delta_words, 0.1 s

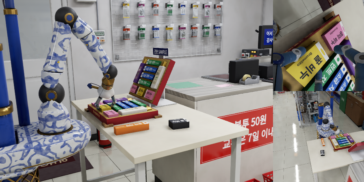R -201 366 1447, -25 79 56, 62 -31 72, 65, tips 0 -39 147, 39 22 147, -32 19 147. Base. Camera 436, -1 20 98, 100 3 0

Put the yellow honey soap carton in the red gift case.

R away 1 ccw 1 close 1t500499500m499500500 B500500500
